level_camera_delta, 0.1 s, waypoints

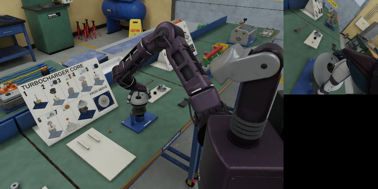R -36 577 865, -4 100 7, 84 0 55, 81, tips 12 -14 101, 18 94 101, 3 92 105, -10 90 102, -24 87 86. Base. Camera 716, -2 54 84, 100 3 0

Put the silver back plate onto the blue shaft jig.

R501514500500500500500t497511502i499491503m501489502r501494501l500501500 B500500501
